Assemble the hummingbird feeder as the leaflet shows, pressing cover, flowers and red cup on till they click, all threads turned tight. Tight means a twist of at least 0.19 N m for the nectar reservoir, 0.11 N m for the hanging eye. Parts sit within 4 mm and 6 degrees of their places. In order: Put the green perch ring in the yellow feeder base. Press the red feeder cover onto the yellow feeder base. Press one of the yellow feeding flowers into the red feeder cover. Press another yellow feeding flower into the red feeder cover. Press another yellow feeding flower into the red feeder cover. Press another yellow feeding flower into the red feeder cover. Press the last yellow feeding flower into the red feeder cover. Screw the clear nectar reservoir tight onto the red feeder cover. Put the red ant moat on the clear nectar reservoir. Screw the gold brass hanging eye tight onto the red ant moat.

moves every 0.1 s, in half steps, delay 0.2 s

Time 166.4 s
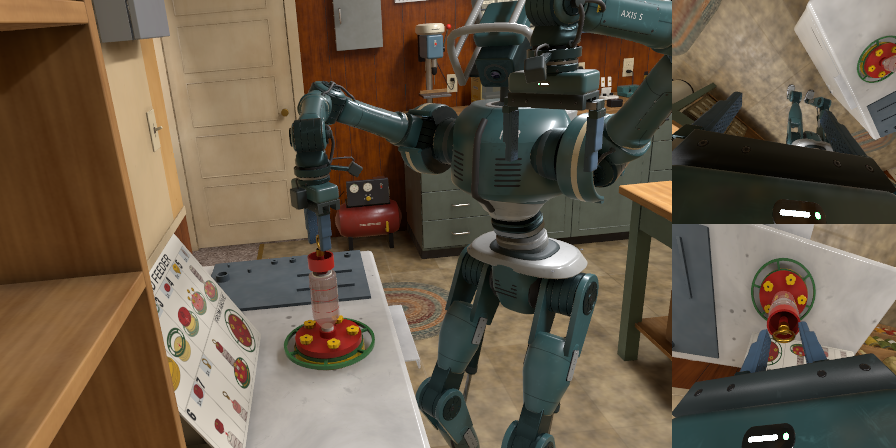C520 R486607506500600500567500426040e490548581 L575557447500600499432501574110e641523476

R500500500500390500500
R500500500499390502500e495510503
R500502500499392502500
R500500500500392500500
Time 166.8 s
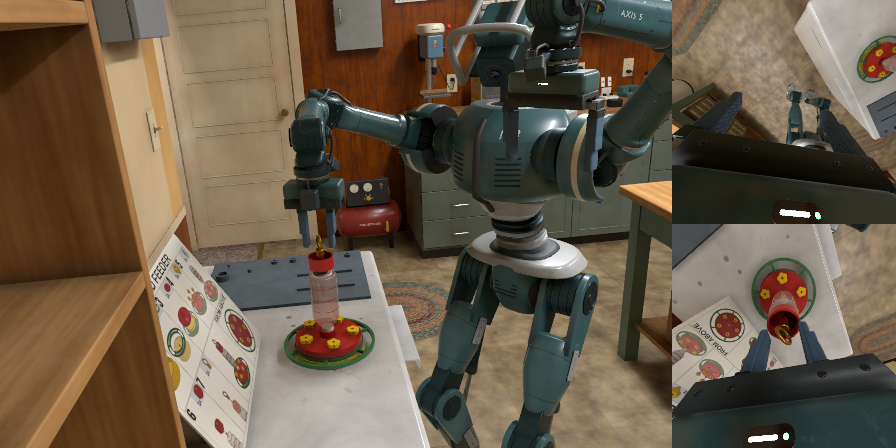C520 R486607506500600500599500489040e489551581 L575557447500600499432501574110e641523476

R499500502502390501500
R500500500500390500500
R500500500500390500500
R500500500500390500500e498506499
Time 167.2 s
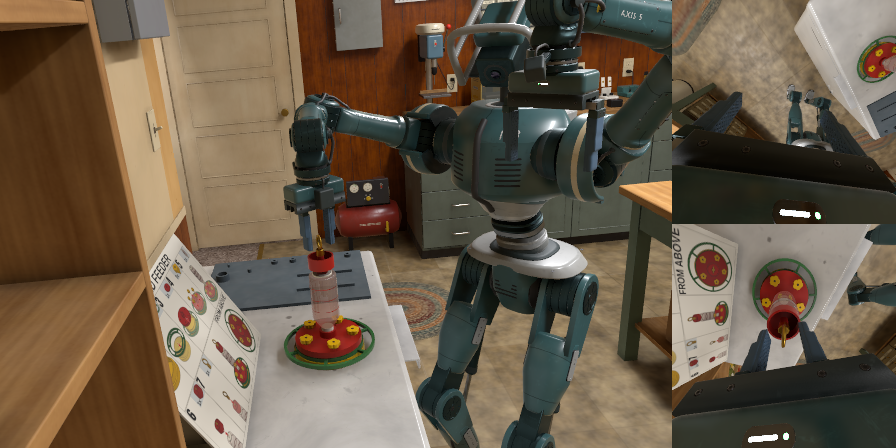C520 R486607506500600500568500573040e487555581 L575557447500600499432501574110e641523476

R500500500502390501500
R500500500502390501500
R500502500500390500500
R500500500500390500500
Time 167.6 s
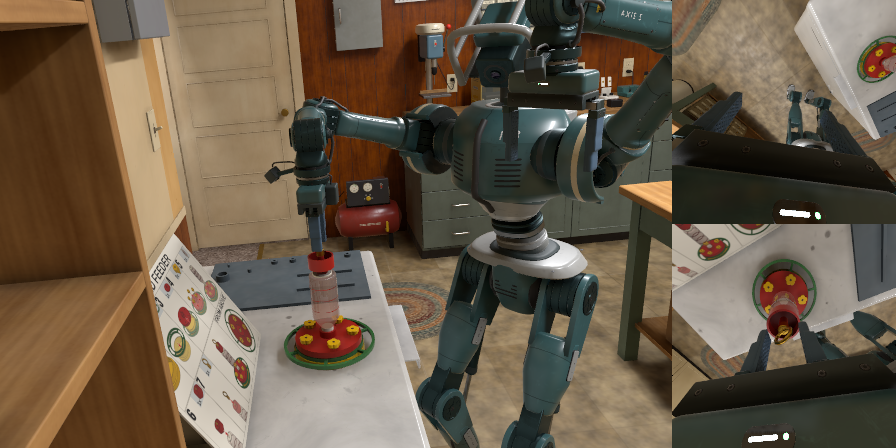C520 R486607506500600500502500600040e487556581 L575557447500600499432501574110e641523476

R502500501500390500500
R500500500500392500500
R500500500500392500500e498504499
R500500500500398500500
